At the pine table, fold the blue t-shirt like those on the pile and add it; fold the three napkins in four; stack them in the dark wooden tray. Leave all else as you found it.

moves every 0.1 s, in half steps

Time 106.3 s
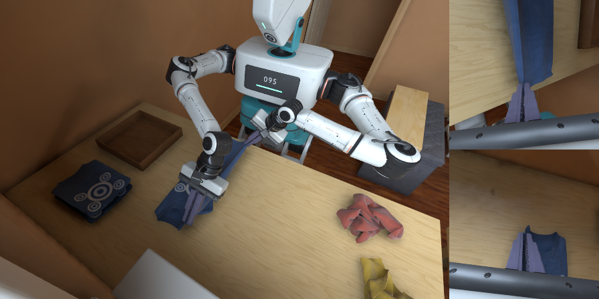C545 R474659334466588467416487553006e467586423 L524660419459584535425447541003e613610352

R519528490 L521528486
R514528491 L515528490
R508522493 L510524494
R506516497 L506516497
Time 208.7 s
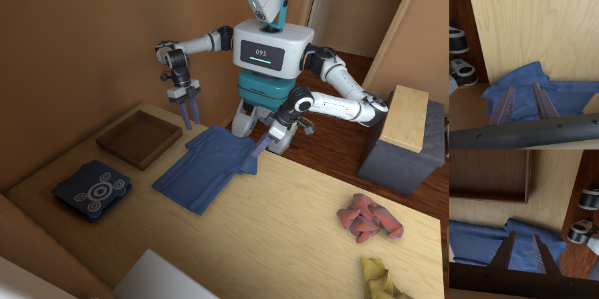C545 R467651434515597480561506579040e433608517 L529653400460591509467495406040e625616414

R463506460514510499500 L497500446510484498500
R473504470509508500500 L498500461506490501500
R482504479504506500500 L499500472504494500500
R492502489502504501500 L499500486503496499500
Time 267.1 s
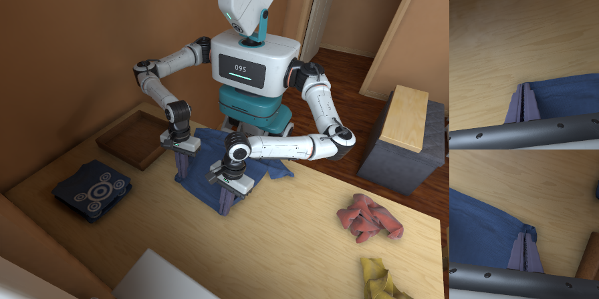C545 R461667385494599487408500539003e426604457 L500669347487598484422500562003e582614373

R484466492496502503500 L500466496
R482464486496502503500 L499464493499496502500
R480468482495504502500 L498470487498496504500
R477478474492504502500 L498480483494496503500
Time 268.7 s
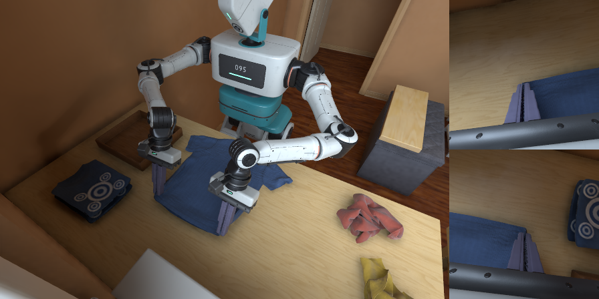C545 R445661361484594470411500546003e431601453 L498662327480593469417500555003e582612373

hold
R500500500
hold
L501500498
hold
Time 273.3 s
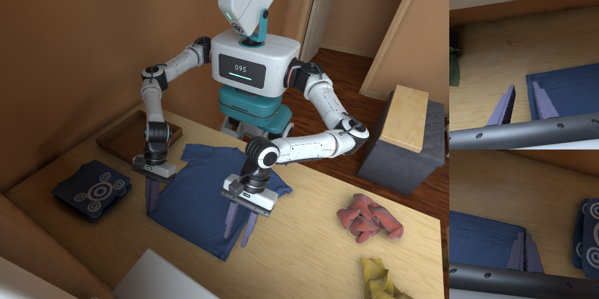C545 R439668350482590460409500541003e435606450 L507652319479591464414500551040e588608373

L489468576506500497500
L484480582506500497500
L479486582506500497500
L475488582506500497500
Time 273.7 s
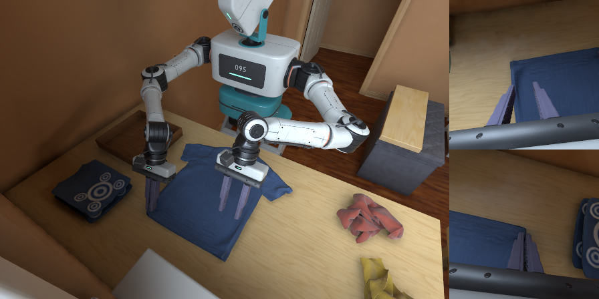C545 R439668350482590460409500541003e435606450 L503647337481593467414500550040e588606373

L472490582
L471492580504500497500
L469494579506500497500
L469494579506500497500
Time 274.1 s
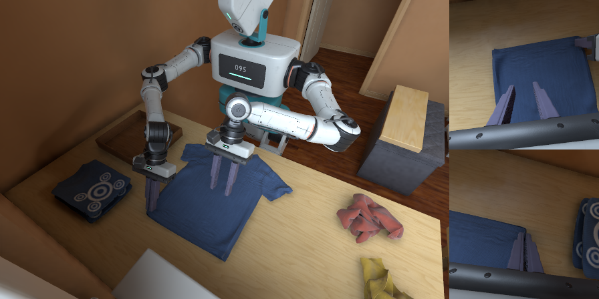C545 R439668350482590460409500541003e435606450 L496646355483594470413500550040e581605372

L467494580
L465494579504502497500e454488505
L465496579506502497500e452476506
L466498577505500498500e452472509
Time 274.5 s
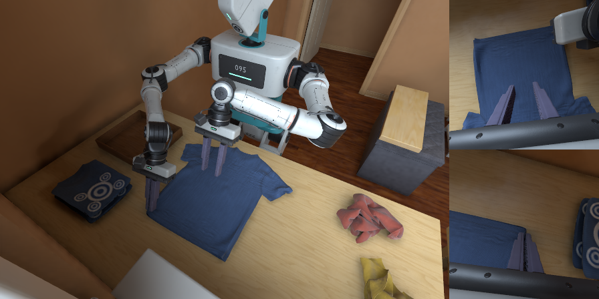C545 R439668350482590460409500541003e435606450 L488644373485595473414500551040e570601373

L463498578505500498500e451468510
L463498578505500498500e445474514
L463498578505500498500e443480517
L462506575e444482520
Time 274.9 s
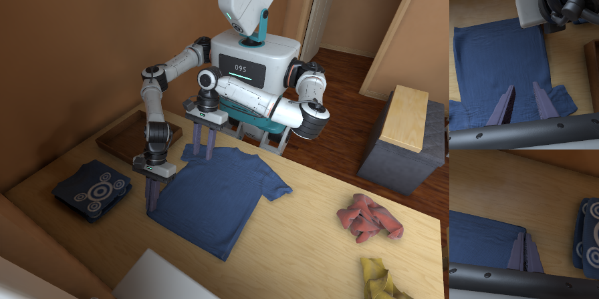C545 R439668350482590460409500541003e435606450 L480644390486596476414500550040e558596376

R500498500 L460508574504500497500e441474525
L460518574506500497500e440486527
L460526571
L461532570505502498500
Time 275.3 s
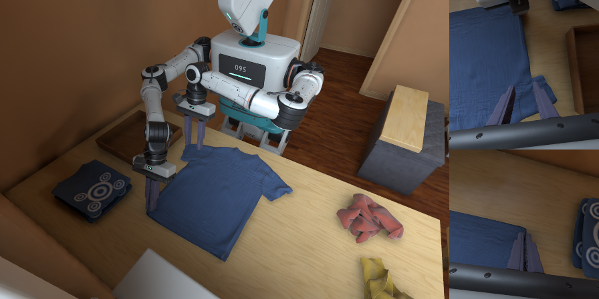C545 R439668350482590460409500541003e435606450 L471649406488597479414501550040e545593382

L462534566
L466532555503500499500
L472526544503500499500
L479518532503500499500
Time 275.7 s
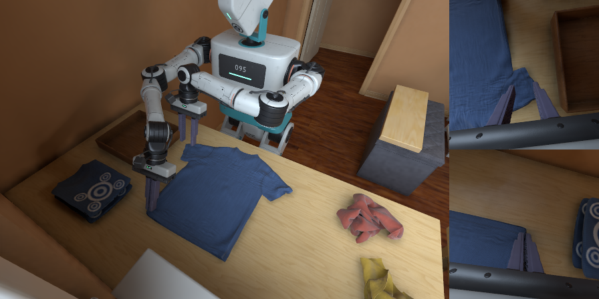C545 R439668350482590460409500541003e435606450 L464655417490598481414501551040e534596388

L486512522
L493506512502500501500
L498502504
hold
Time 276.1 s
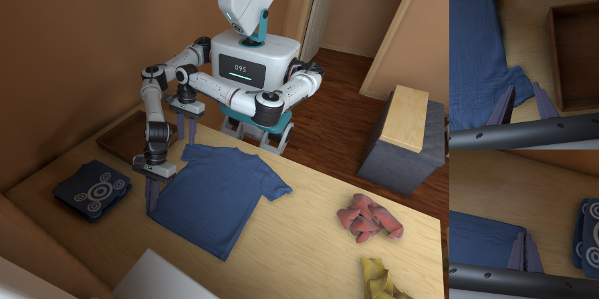C545 R439668350482590460409500541003e435606450 L462657419490598482414500550040e532597390

hold
L499506502
L496514503
L495524504
L495532504
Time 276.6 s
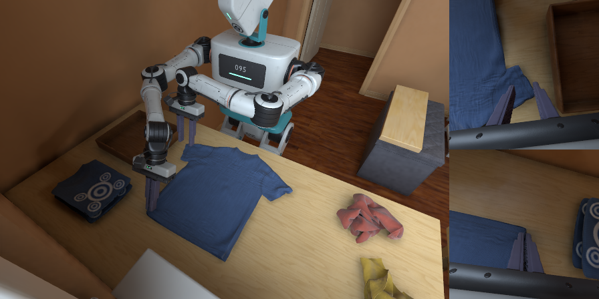C545 R439668350482590460409500541003e435606450 L462660420490598482414500550040e531598390

L498536504
L499534502
L499530502
L499526502
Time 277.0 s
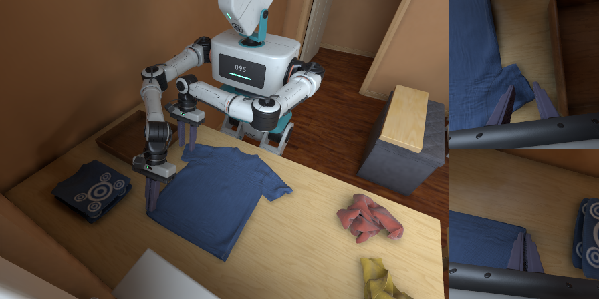C545 R439668350482590460409500541003e435606450 L461667421490598482414500550040e530602390

L500518500
L500512500
hold
hold
hold
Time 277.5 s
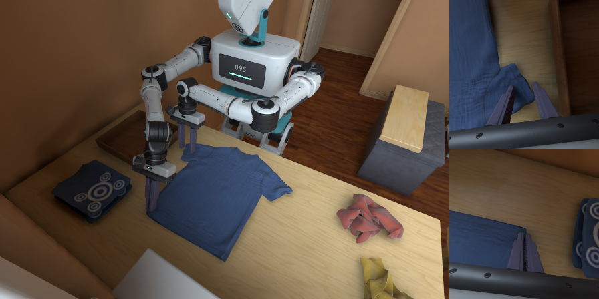C545 R439668350482590460409500541003e435606450 L461669421490598482414500550040e530603390

L504504497500500500495
L506504497500500500490
L507504495
L507504495500500500490
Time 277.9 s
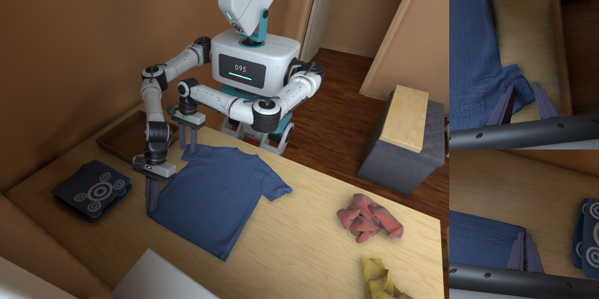C545 R439668350482590460409500541003e435606450 L462669420490598482414500550035e531603390

L507504495
L507504495502500501490
L507504495500500500490
L506506497500500500496
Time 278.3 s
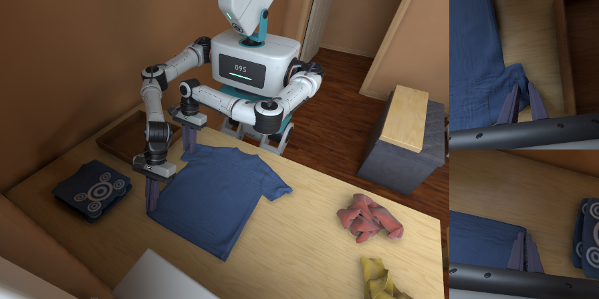C545 R439668350482590460409500541003e435606450 L463669419489598482414500551020e532603389

hold
L504504497
L503504499501500498492
L503506499500500500492
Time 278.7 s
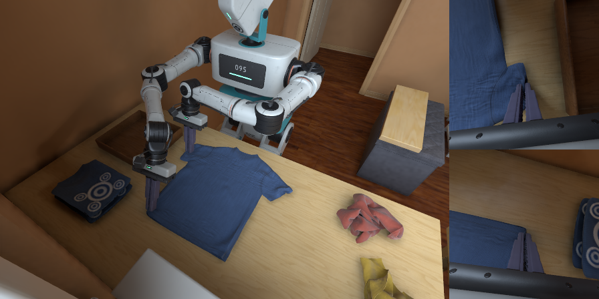C545 R439668350482590460409500541003e435606450 L464669419490598482414500551006e533603388

L500504500500500500495
hold
hold
hold
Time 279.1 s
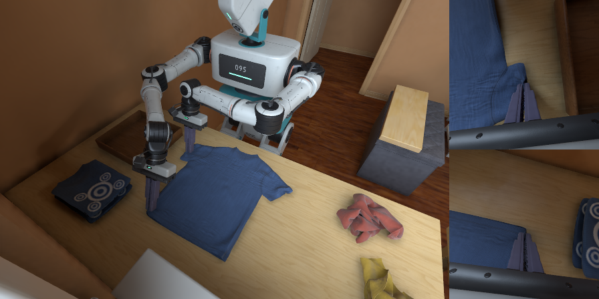C545 R439668350482590460409500541003e435606450 L464669419490598482414500551004e533603388

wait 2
R501498498 L500496500502500501500
R501492498 L503486499501500503500
R503486499498498499500 L505472496503500504500
R504482497497496501500 L507460495504502505500
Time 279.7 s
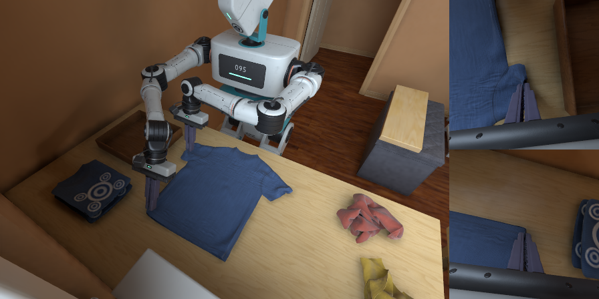C545 R440666350482590460409500541003e435605450 L465666419488598483414498551004e535602387

R505480496 L511454492503502506500
R506480497497498501500 L516456491503502506500
R507482495497498501500 L519460490503502506500
R508484493497498501500 L521462486503502506500
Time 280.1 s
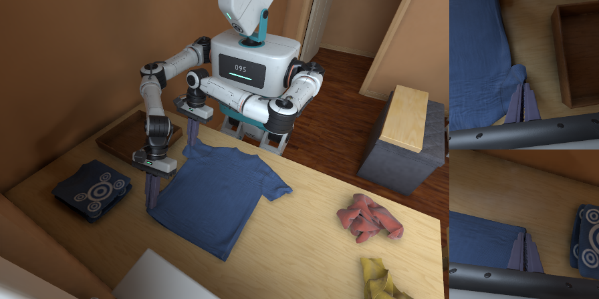C545 R441662349482589458408500539003e434603450 L468657417482597486415492552004e541598383

R513484493 L526466485504500505500
R515484492497498501500 L529470484504500505500
R514486491497496501500 L531474480503502506500
R515490490 L532478478503502506500
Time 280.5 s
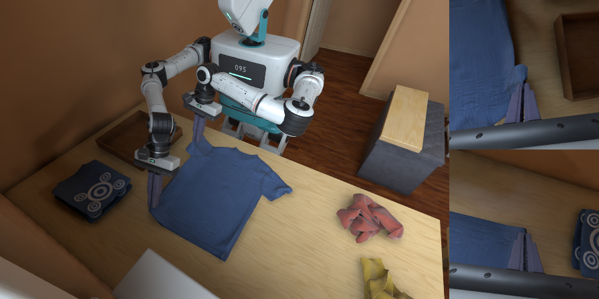C545 R444659347482588456407500537003e436602450 L474650413478597489416487553004e551596378

R515492490498498499500 L534482479504502505500
R516492491497498501500 L536484479504500505500
R516492491 L536486479504500505500
R516494491499498502500 L537488477503502504500
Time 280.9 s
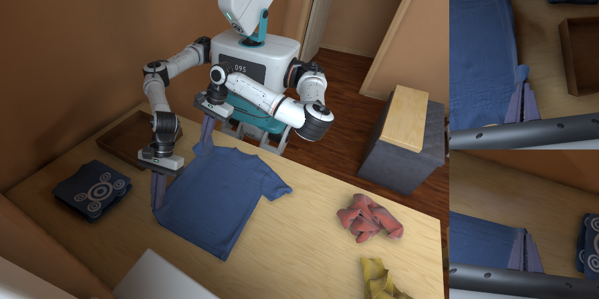C545 R448657345483587455407500536003e438601448 L482646408473596492417481553004e563597375

R515498490499496502500 L537494477502502505500
R517500489497496501500 L537500477503502506500
R517502489 L537504477504502505500
R516502491498498499500 L537506477504502505500
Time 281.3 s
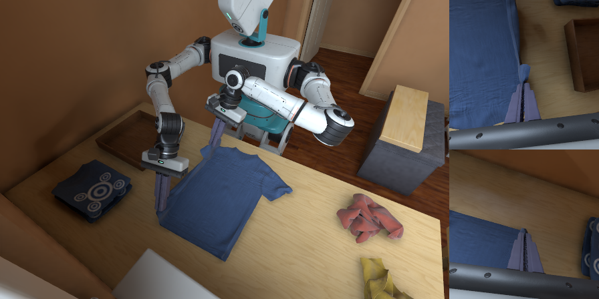C545 R451656343483587453406500534003e441601446 L491645403469595495419477554004e576599373

R516504491497498501500 L537508477504500505500
R519504490497498501500 L537510477503500506500
R517506489497498501500 L536512479503502506500
R516508491497496501500 L535518480503502506500
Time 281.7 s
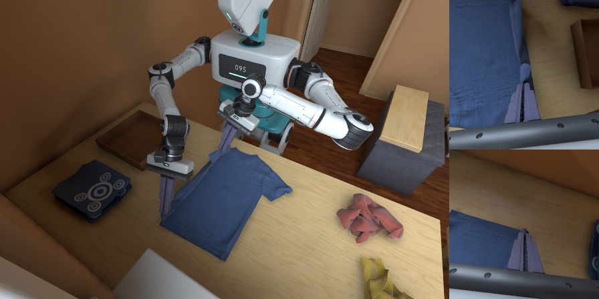C545 R455657341483586451406500533003e443601445 L499647398465593498421471554004e591604373

R514512491 L534524479504500505500
R514512491 L531528480503502506500
R511514492497498501500 L525532484503502506500
R510516494497496501500 L521534486503502506500
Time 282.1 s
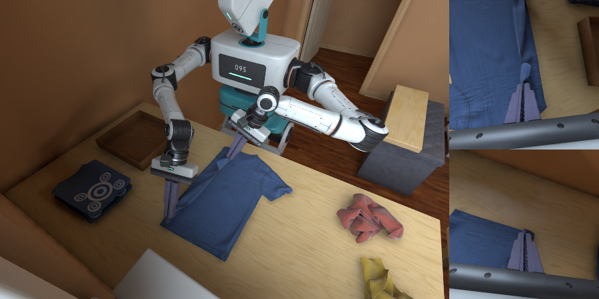C545 R458660339484585450405500531003e445603444 L505653395461592500423467554004e604608376

R507518495497496501500 L517538489505502507500
R509520496 L516540491505500507500
R505518498497498501500 L511538492503500506500
R501514498 L506532497503502504500
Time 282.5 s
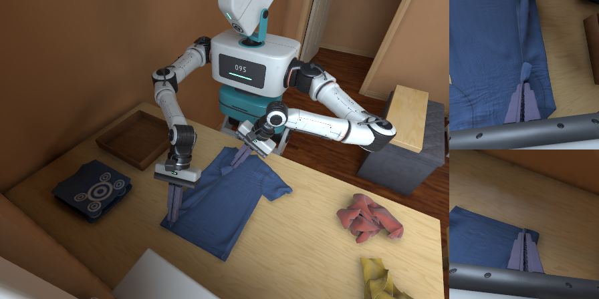C545 R460664338484584448404500529003e446605444 L509662392455589504425460553004e613613380

R500510500500498500500 L503522499501502503500
R503506499 L503514499501500503500
R500504500 L502508501
R500502500
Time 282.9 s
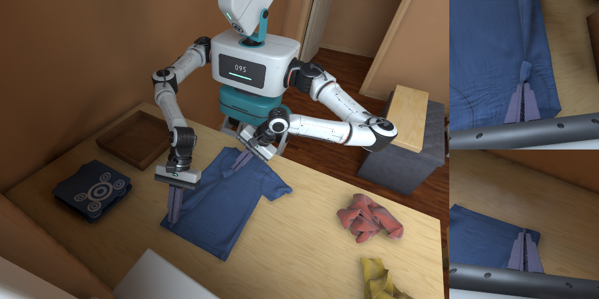C545 R460666338484584448404500528003e446606444 L510666392454589505426459553004e615614382

hold
hold
R504500497500500500510 L505500496500500500510
R507502495500500500520 L508500493500500500521
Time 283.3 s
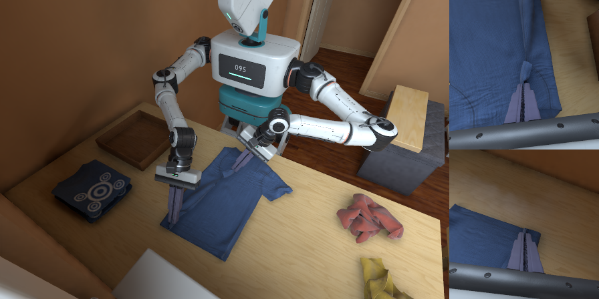C545 R460666338484584448404500528003e446606444 L510666392454589505426459554004e616614382

R513502493500496500500 L510500494
R513504493500494500522 L510500494500500500523
R514502491500494500500 L514500491
R515502490500492500500 L517500489
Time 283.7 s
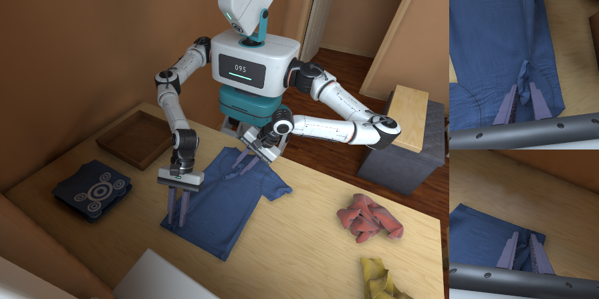C545 R463667336487584448403500524025e448607443 L513666390454589505426459553027e619613383

R517500489498492499500 L520500488
R517500489498492499500 L523500487
R519498490500492500500 L523498487
R519496490500494500500 L524496485
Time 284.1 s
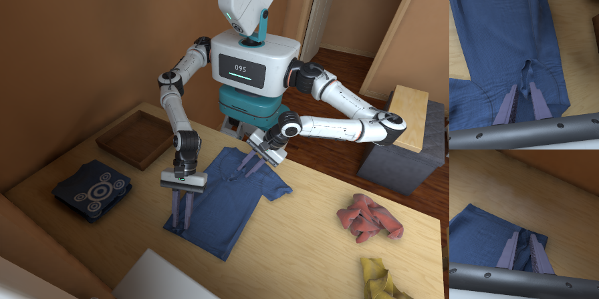C545 R467666334490584447402500518025e451607442 L518665387454589505426459553027e624612386

R519490490500494500503 L523488487
R517484493500494500504 L523480487500500500503
R515472501500496500500 L524470485
R511460508500498500506 L523460487500500500506
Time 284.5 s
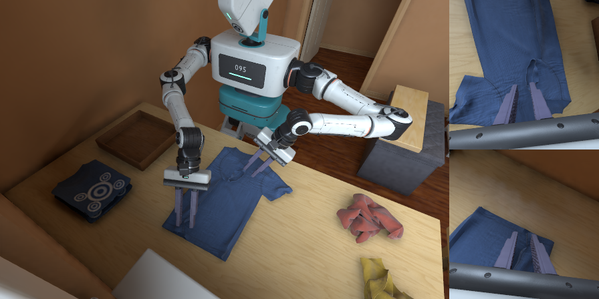C545 R471662333492584446401500515031e454605441 L524660384454589505426459553028e628610389

R510452512 L518454487
R507452513 L515458490
R506464510 L510468494
R505478507 L505480498
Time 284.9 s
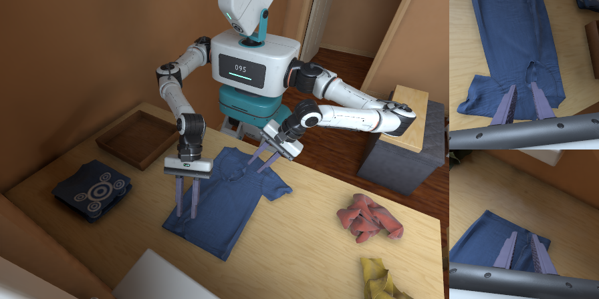C545 R473652336492584446401500515031e451600442 L526652382454589505426459553033e630607391

R503490504 L503490499
hold
hold
hold
R500500500 B499500504
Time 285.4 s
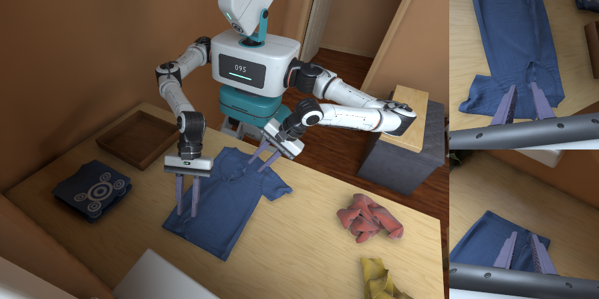C545 R473652336492584446401500515031e451599442 L527651382454589505426459553033e630607391

B499500517
L500500500 B500500534
R503500499 L503500499 B500500549
R504500497 B500500559
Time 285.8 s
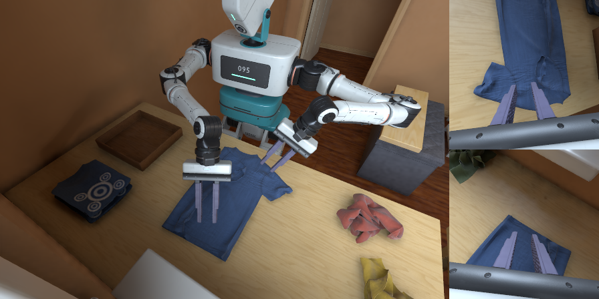C545 R492652330499584446400500503031e456599434 L540651382454589499420459544033e640607401

B500500564
R502500501 B500500562
B500500555
L500500500 B500500543
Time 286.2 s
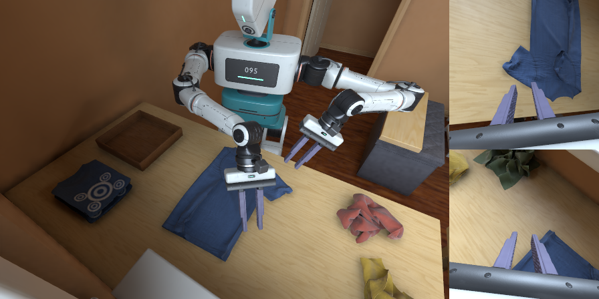C545 R523652325508584446401500485031e469599420 L560651385455589491414459529033e655607422

R498500499 B500500527
R496500498 L498500499 B500500510
R496500500
L498500499
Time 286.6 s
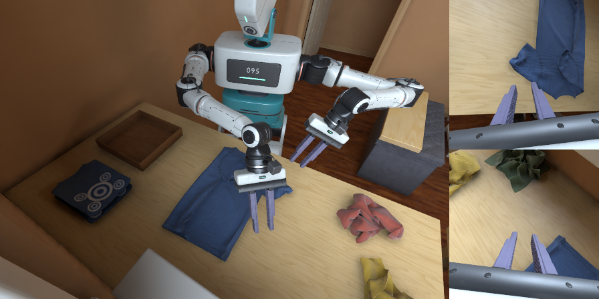C545 R527652324510584447402500482031e472599417 L563651385455589489413459526033e659607428

hold
hold
R492502498500504500500 L497502496499504497500
R482502495500510500503 L491504491498508492503
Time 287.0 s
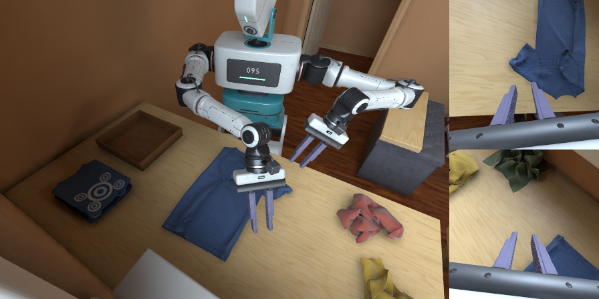C545 R526652324509584446401500484031e472599417 L563651385456589490413460528033e658607427

R468504492500516500500 L487506482496514486500
R457506491500522500505 L484508475493520483504
R456508490497524501500 L482510474492522480500
R456508488497524501507 L482510474493522478500
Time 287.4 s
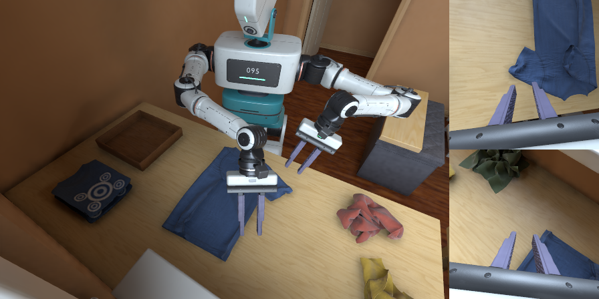C545 R519653322501583445400500498036e471599417 L560653380466594492413472541037e650608415

R456508490500524500500 L484510475493522478500
R454508489500524500500 L482510474492522480504
R456506490499524502500 L481510476494522481500
R457506491499524502503 L484510475494520481500
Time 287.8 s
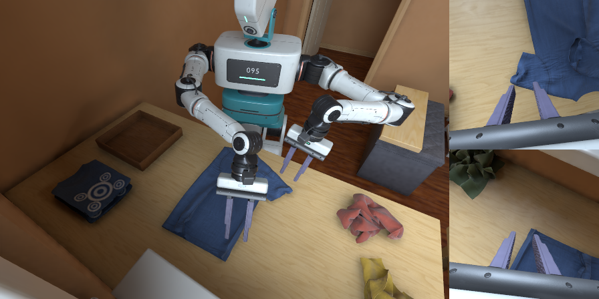C545 R507655319489583446402500519041e471600417 L555655374481598492419489558041e638608405

R462506491498520499500 L484508478493518483500
R468506492498516499500 L486506484494516486500
R476504494500512500500 L491504486496512491500
R487502495500508500500 L496504491497506494500
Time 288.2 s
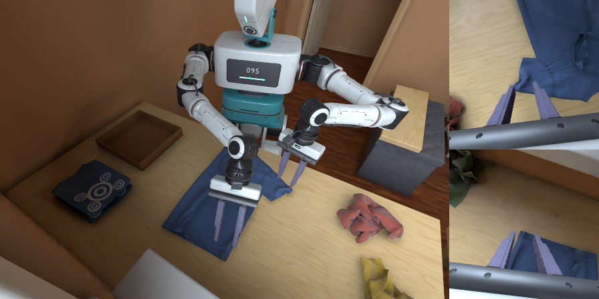C545 R501656317483583447405500530041e472600417 L553657370490599490426499567041e630607399

R494500499
R497500501499502502500
hold
L500500500
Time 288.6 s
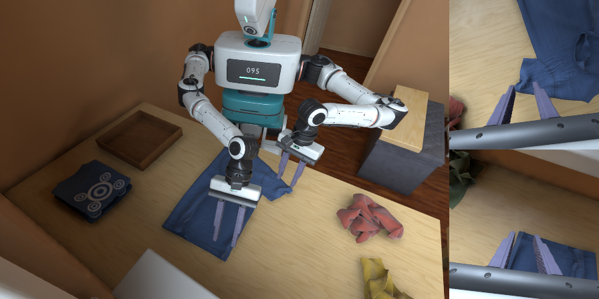C545 R500656317482583447405500532041e473600417 L553657370491599490426500567041e629607399

R501500498 L500502500500502500503
R500504496 L501506498
R502512492500502500497 L502514496500502500504
R504524488500504500500 L502524492500504500500
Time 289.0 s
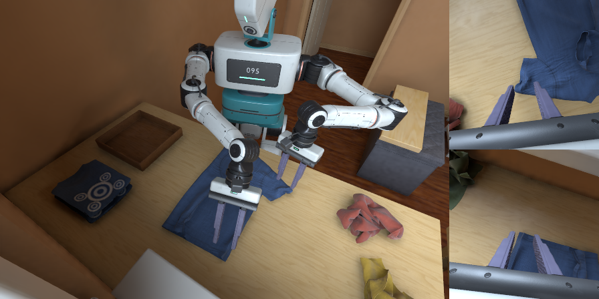C545 R501658316482583447405500533041e475601417 L553659370491599490427500568045e629608399

R502532488500504500500 L505532491500506500500
R499534488 L503536495500506500500
R498534490500502500500 L501536498
R498532495 L501532498500502500500
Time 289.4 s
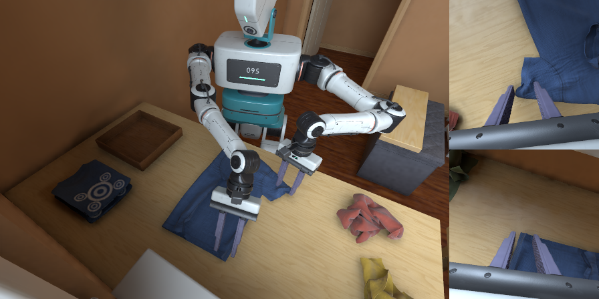C545 R501666314481583448406500535038e483605418 L554667368491599490429500571045e630611400

R499526497 L500526500
R499518497 L500518500
R501512498 L500512500
hold
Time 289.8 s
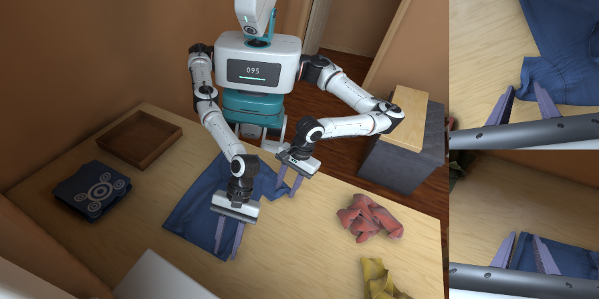C545 R501668313480583447406500535039e485608418 L553670368490599490430500571044e630613400

hold
R497506501501500498494 L498506504500500500494
R495506502501500498488 L495506504500500500490
R494508503 L494506508500500500490
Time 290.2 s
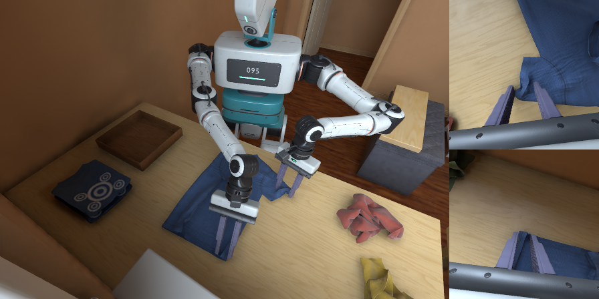C545 R500668314480583447406500535027e483608418 L553670369490599490430500571044e630613400

R496508503501500498495 L494506508500500500490
R494508503 L494506508
R494508503501500498494 L494506506501500498490
R492508502 L494506508501500498490
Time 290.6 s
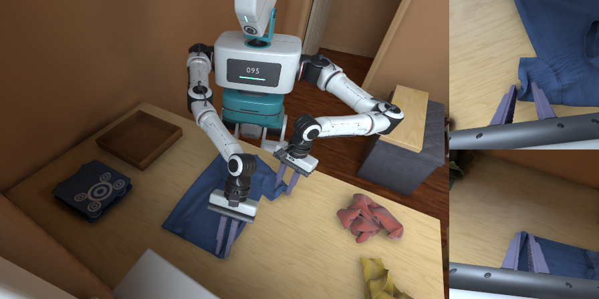C545 R499668314481582447406500534015e480607417 L552670370490599490430500571034e630613400

R494508503 L494506508500500500490
R494508503
L499506502501500498490
L500506500501500498491
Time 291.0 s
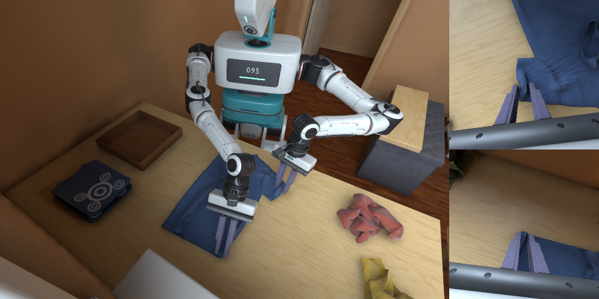C545 R498668314481582447406500534015e478607417 L551670371490599490430500571024e629613400

R497508501502502501492 L500506500500500500490
R497508501502502501492 L500506500500500500490
R497508501503500499492
L500506500501500498491
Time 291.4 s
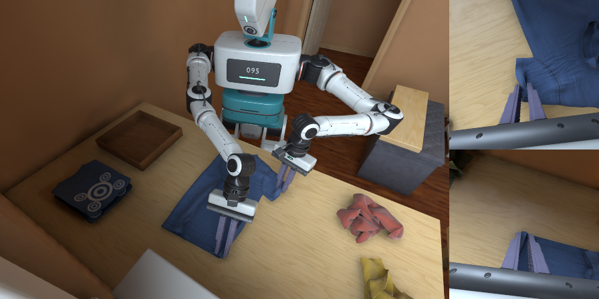C545 R498668314481583447406500534015e479607417 L551670371490599490430500571010e629613400

L501506498500500500493
L501506498500500500495
hold
R500508500500500500495
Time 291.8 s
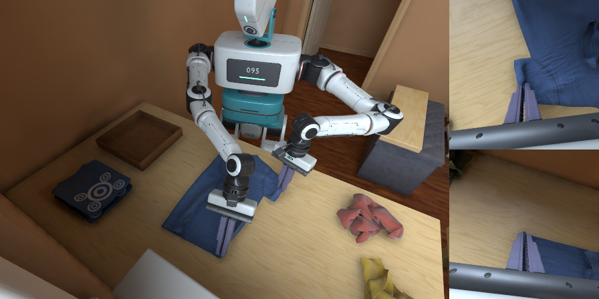C545 R498668314480583447406500535006e479607417 L551670371490599490430500571005e629613400

hold
hold
L502506501501500498490
hold
